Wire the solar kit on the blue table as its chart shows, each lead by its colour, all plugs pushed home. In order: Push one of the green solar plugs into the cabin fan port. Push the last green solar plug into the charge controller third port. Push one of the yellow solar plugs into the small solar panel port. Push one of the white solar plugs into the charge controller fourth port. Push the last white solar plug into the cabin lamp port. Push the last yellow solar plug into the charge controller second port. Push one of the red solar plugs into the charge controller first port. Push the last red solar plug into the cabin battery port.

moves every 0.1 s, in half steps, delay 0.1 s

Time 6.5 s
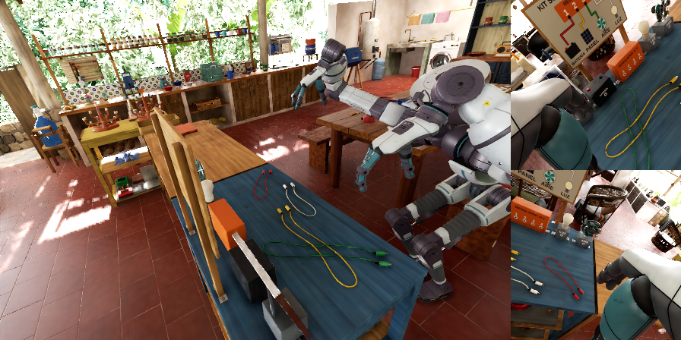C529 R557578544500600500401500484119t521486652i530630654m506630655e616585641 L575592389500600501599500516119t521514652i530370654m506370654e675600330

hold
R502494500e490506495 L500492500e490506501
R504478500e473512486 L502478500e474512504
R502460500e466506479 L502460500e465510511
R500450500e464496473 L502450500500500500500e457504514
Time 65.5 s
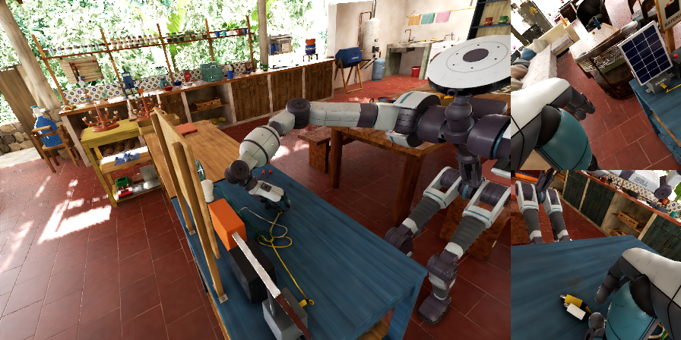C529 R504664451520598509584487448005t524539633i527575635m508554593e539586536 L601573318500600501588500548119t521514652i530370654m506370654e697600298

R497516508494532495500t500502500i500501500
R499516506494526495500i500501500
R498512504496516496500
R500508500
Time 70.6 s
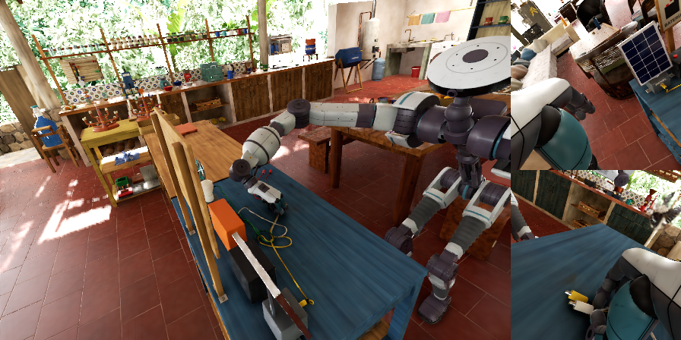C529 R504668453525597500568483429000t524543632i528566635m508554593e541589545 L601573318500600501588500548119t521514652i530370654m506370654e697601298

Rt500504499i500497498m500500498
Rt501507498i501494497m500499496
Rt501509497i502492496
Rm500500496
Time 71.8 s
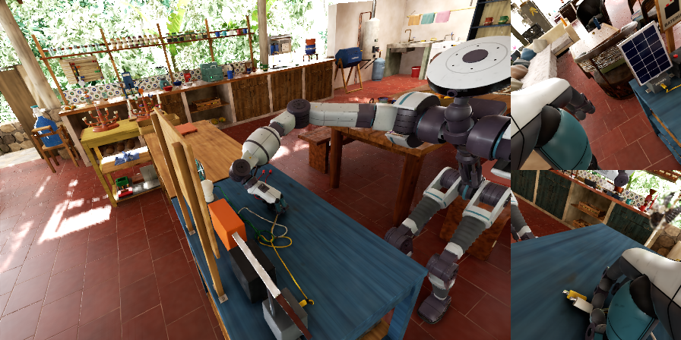C529 R504668453525597500568483429000t525545633i530564635m509554580e541589545 L601573318500600501588500548119t521514652i530370654m506370654e697601298

hold
R500498500
R498488502500496498500
R494472504500488500500t500508497i499493496m500501499
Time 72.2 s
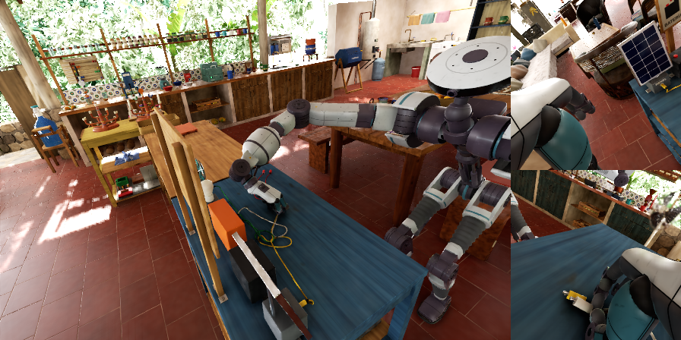C529 R504667453526597501569482430000t525545633i530564635m509555579e541588545 L601573318500600501588500548119t521514652i530370654m506370654e697601298

R487452509500472502500t500505498i499495498
R477438514502454502500i500496498e487472439
R469438517504438504500t501506498i501495497e483466413
R465450519504430506500t501507497i501494496
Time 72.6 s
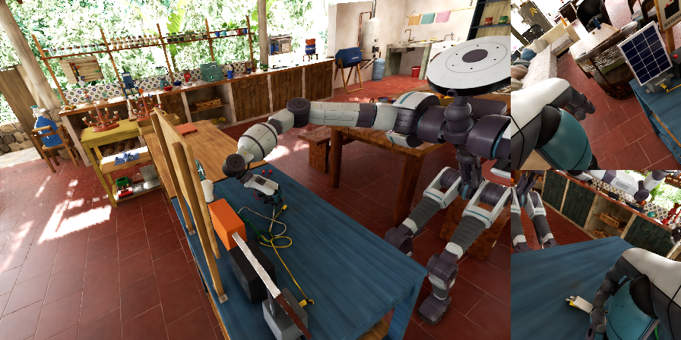C529 R499656456522597507587484453000t524545633i528564635m509556578e539583535 L601573318500600501588500548119t521514652i530370654m506370654e697600298

R466470521504426506500i501493496
R464484523504424506500t501508496
R464492525504424506500t501509496i502492495e496474428
R466494525504426506500e503446434 Le498500500
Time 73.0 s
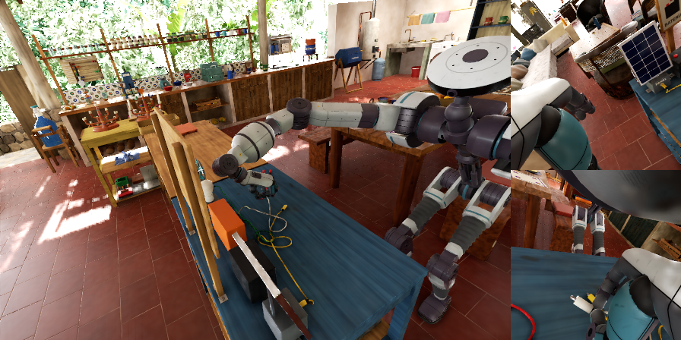C529 R491652462511598517599488504000t524545633i528564635m509556578e537580520 L601573318500600501588499548119t521514652i530370654m506370654e697601298

R466492525503426508500e506440447
R466494525503424508500i501491495e510452475
R464498527501424508500e505466494
R462502529499426506500e507470511
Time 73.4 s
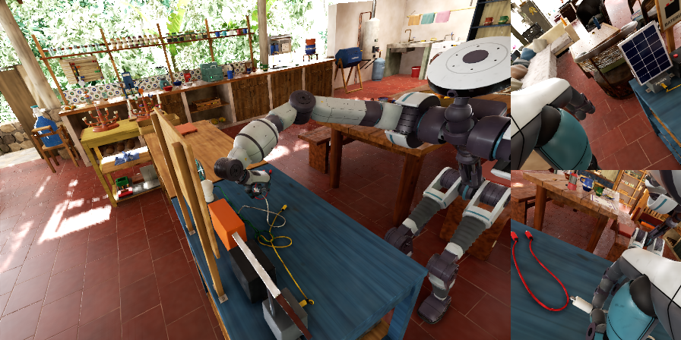C529 R483651467497598518584493554000t524545634i530564636m509556578e539570514 L601573318500600501588500548119t521514652i530370654m506370654e697600298

R464508531499426506500e508474529
R462506529497426506500e509472541
R462508529497424506500e512472551
R460508531497424506500
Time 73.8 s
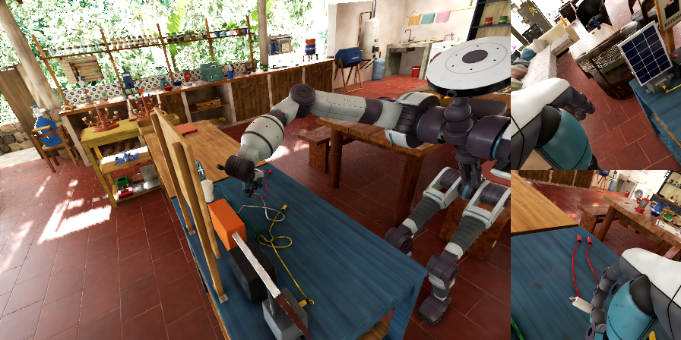C529 R475653473486598510545497589000t524545634i530564636m509556578e541565522 L601573318500600501588500548119t521514652i530370654m506370654e696601298

R460512531494426504500e513500581
R458516532494428504500e512522595
R461526533494430504500e512538599
R464528529494436504500e514548595
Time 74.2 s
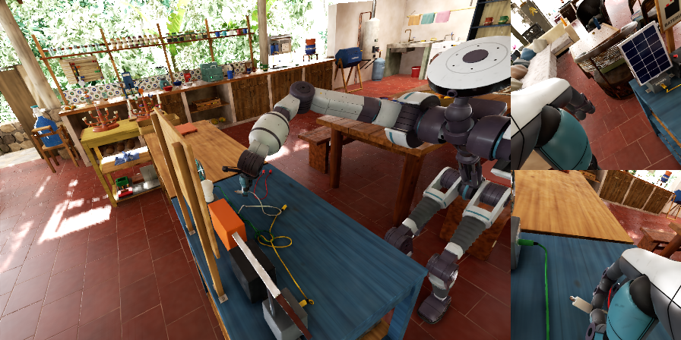C529 R466656479482598498494501600000t524545634i530564636m509556578e543568539 L601573318500600501588500548119t521514652i530370654m506370654e697601298

R474524520496454502500e512546573
R483516511496472502500
R490506505498486502500i500492495
R498502502
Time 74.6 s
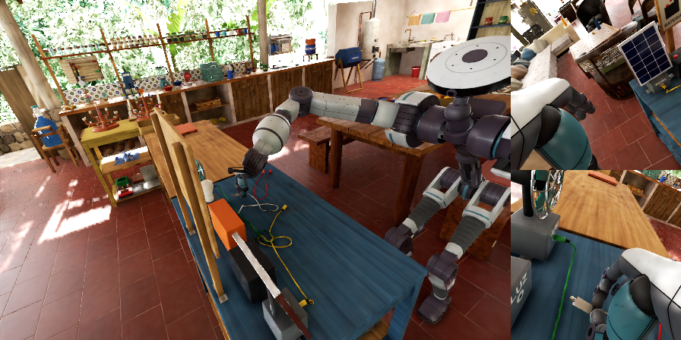C529 R462660482483598492471503596000t524545634i530564636m509556578e545575549 L601573318500600501588500548119t521514652i530370654m506370654e697601298

Rt501507497i500494496
R500500500498500502500t500505498i499496497
Rm500500501
R500500500
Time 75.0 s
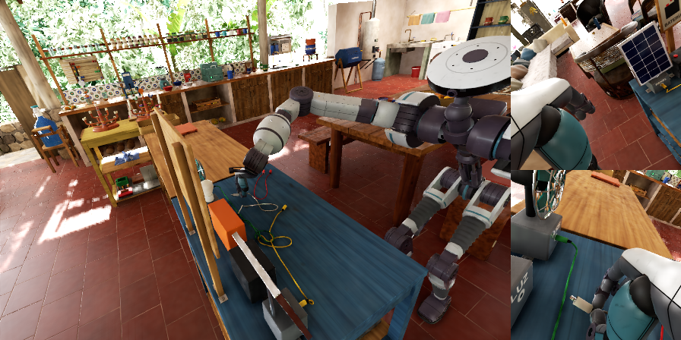C529 R462660482482598491470503595000t524545634i528564636m509556578e545575550 L601573318500600501588500548119t521514652i530370654m506370654e697601298

hold
R496500498502498498500
R490500495502494496500
R479498488503488492500
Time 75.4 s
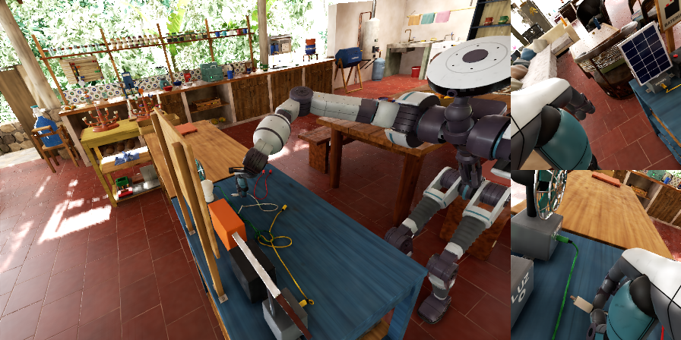C529 R461660481483598491469503595000t524545634i528564636m509556579e545575549 L601573318500600501588500548119t521514652i530370654m506370654e697601298

R470498482505482486500
R464496479507480483500
R462498481507478483500i501495497
R464498481507478485500
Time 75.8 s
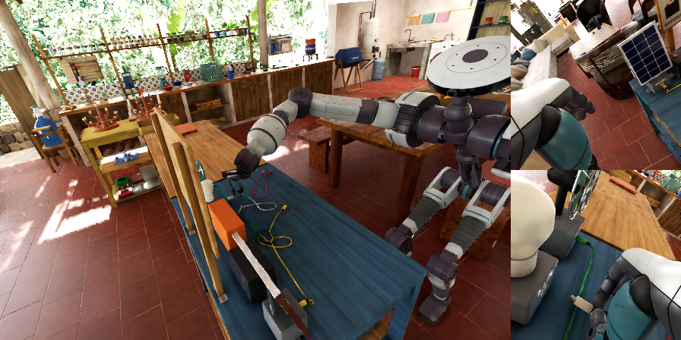C529 R455659477496600494456503590000t524545634i528564636m509556579e542575541 L601573318500600501588500548119t521514652i530370654m506370654e697601298

R473498486505484490500t501506497i501494497
R483498491503490494500t501507497i501493496
R494498497t501506497i501494497
Rt501505498i501495497
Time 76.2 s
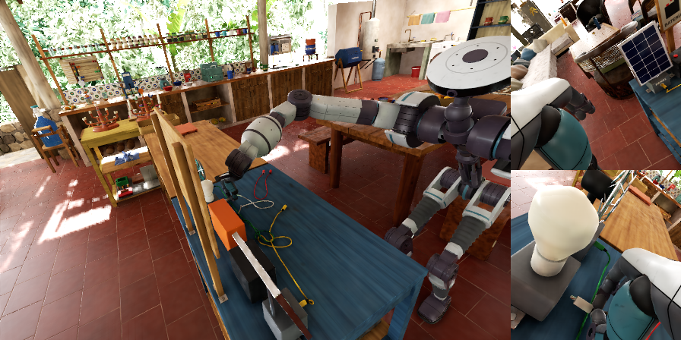C529 R451659475502600497449504586000t524545634i528564636m509556579e541575536 L601573318500600501588500548119t521514652i530370654m506370654e697601298

hold
R500500500
R496500498
R490500495498498502500
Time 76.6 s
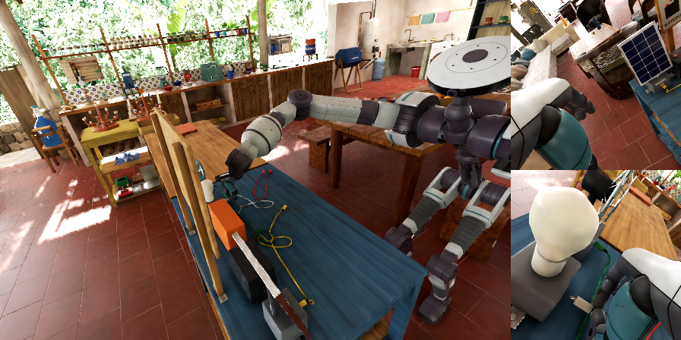C529 R451659475502600497449504586000t524545634i528564636m509556579e541575536 L601573318500600501588500548119t521514652i530370654m506370654e697601298

R485498491
R485498491
R485500491
R487502491
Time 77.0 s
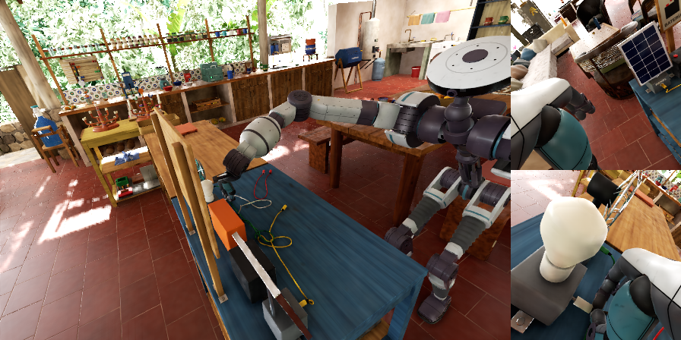C529 R448659474501600496448504585000t524545634i528564636m509556579e540576533 L601573318500600501588500548119t521514652i530370654m506370654e697601298

R485500487
R479498486t501506497i501494496
R479500484t502507497i502493496
Rt502508496i502492495
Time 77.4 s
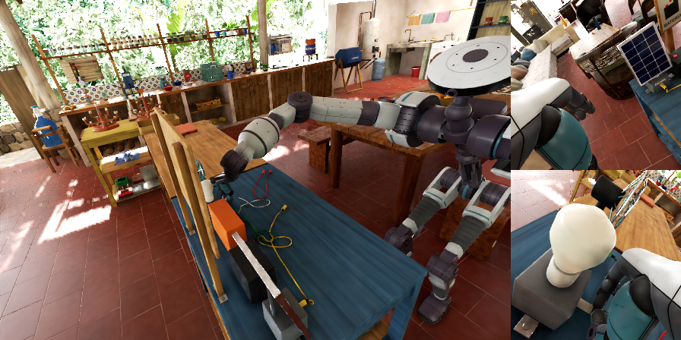C529 R446659473502600496448504585000t523545634i528565636m509556579e539577530 L602572318500600501588500548119t521514652i530370654m506370654e696601298

R487498489t502509496i502491495
Rt502509495i502490494
Rm500500499
R489498489t501508495i500491494m500500501
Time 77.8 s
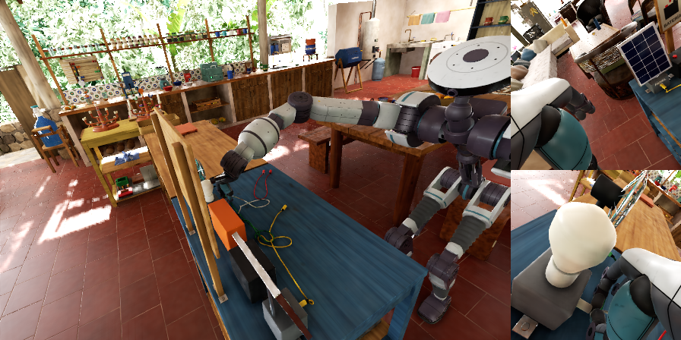C529 R447659474501600496449504586000t525544634i533564637m509556579e540577531 L602572319500600501588500548119t521514652i530370654m506370654e696601298

R495498490t500500499i496501497m500499505
R501498492t500491499i495515499m500500507e502490502
R504496496t501486502i497519500m500498510e502490502
R504490500i497519500m500499509
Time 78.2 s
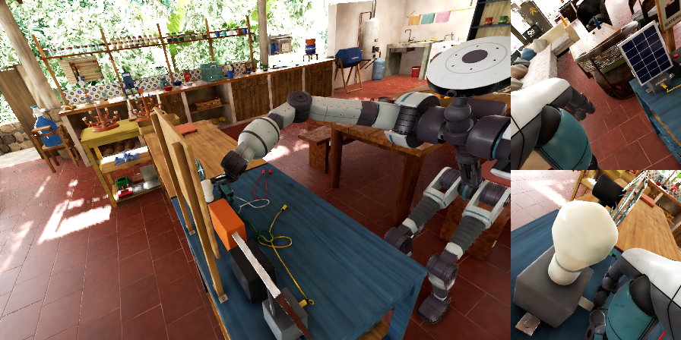C529 R447659471501600496448504585008t525537634i527577635m509555587e539576531 L601573317500600501587499548119t521514652i530370654m506370654e697601297

R504488506t500494500i498510500
R512484505500506500500i499503499m500501503
R524474498500518500500i500499500
R541470487500534502500
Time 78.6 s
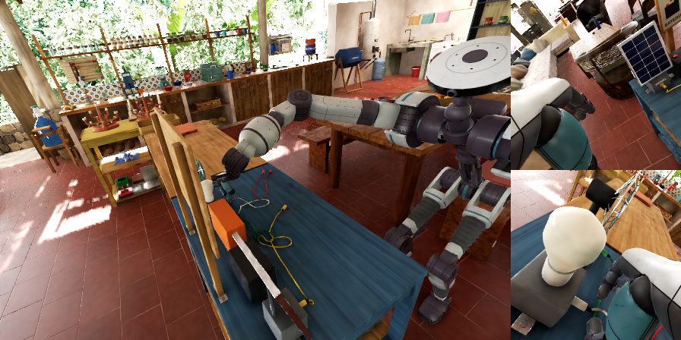C529 R450655473500600496453504588019t525531634i526586635m509554593e540574532 L601573318500600501588500548119t521514652i530370654m506370654e696601298

R560474477500552504500i500499500
R572482470500566504500
R576490468500572504500e495494458
R576494468502574502500
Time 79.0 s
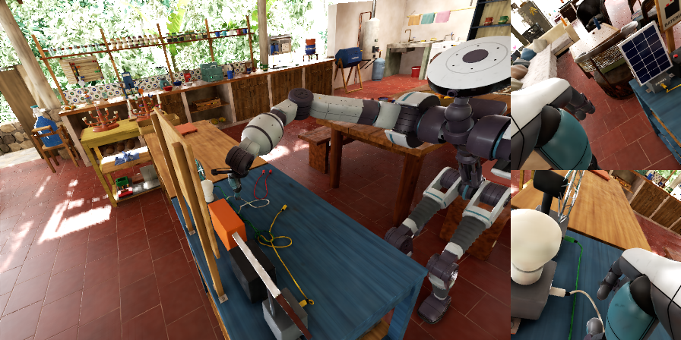C529 R463651467494600496494504600019t525531634i526585635m509555593e540572527 L601573318500600501588499548119t521514652i530370654m506370654e697601298

R578494468502576502500
R577498466502576502500e497492458
R575500466502576502500e499488464
R575502464502576502500e496502472
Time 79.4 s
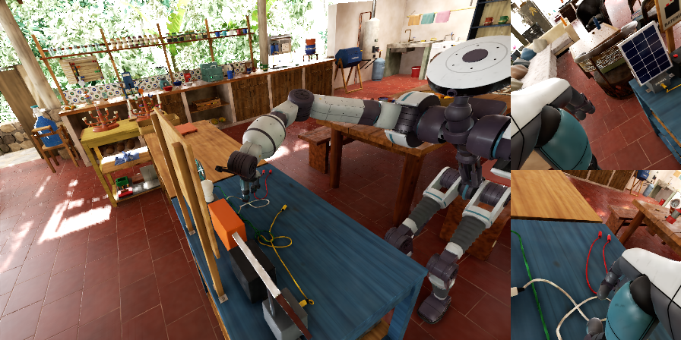C529 R479650461489599501547504588019t525531634i526585635m509555593e539571520 L601573318500600501588500548119t521514652i530370654m506370654e696601298

R575510466504576500500e497514486
R576512468504576498500e495514492
R576512468504576498500
R573512466502576500500
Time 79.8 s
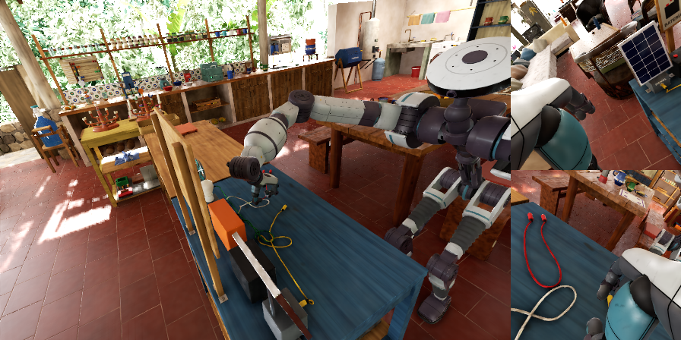C529 R495652454491599510586503551019t525531634i526585635m509555593e539573520 L601573318500600501588500548119t521514652i530370654m506370654e696601298

R572514468502572500500
R564510473502562498500
R547506480502546498500e502500520
R527504488500528498500
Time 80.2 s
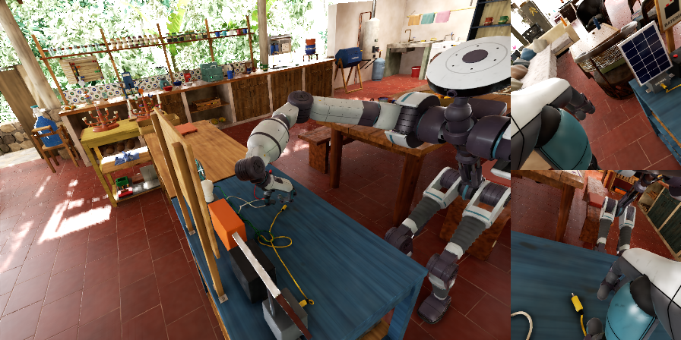C529 R508654449495599516599503510019t525531634i526585635m509555593e539574524 L601573318500600501588499548119t521514652i530370654m506370654e697601298

R514502495
R506504500498504498500
hold
hold
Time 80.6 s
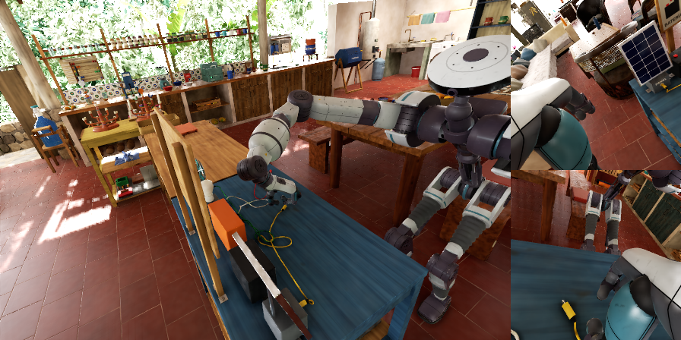C529 R510654448496599515600503504019t525531634i526585635m509555593e539574526 L601573318500600501588500548119t521514652i530370654m506370654e697600298

R498508502500514498500t499503499i500497500
R497514506500528498500t499505499i500495500
R495520508500534500500
R493522509500534500500t500503500i500495500
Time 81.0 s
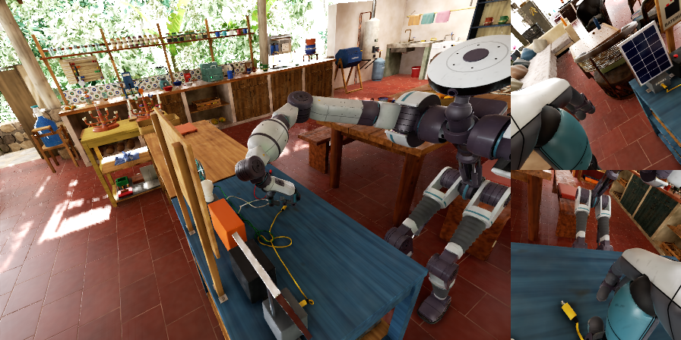C529 R509656449500599516599502488013t524535633i526581635m509555593e539576529 L601573318500600501588500548119t521514652i530370654m506370654e697600298

R495524508498534500500i500495500
R497524508498534500500t500501500
R497524508498534500500t500502500i500498500e505508534
R497524508500534500500t500503500e504504530
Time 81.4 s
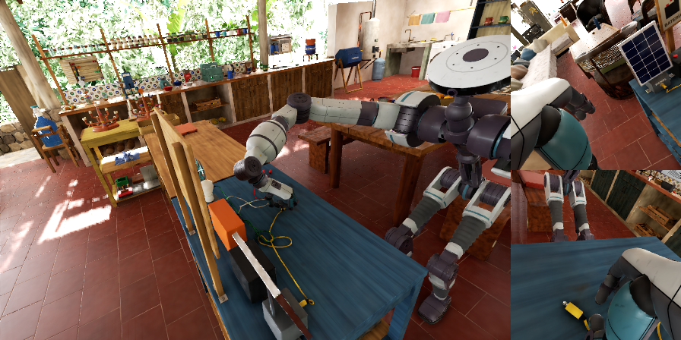C529 R508662451504599516593502464008t524537633i526576635m509555593e540579535 L601573318500600501588500548119t521514652i530370654m506370654e697600298

R495522510500534500500t500503500
R497522508498532498500t500500499i500498500m500500499
R497520508498530500500t501502499i501496499m500500497
R497518506498524500500t500499500i500499500m500499500
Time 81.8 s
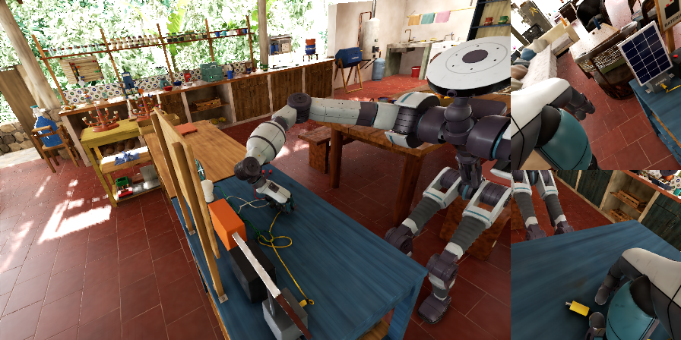C529 R508666453508599515582502443005t524539632i527574635m509555592e541581542 L601573318500600501588500548119t521514652i530370654m506370654e696601298

R498514504498514500500t500501501i500501500m500500501
R500512502t500501501
hold
Ri500501500
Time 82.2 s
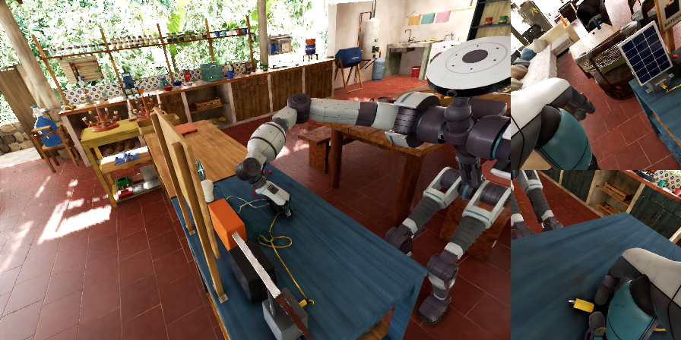C529 R508668453509599513578501438004t524541633i527576635m509554593e542582544 L601573318500600501588500548119t521514652i530370654m506370654e696601298

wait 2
Rt500503500i500497500
R500502500t500505500i500495500
hold
Rt500503500i501496500
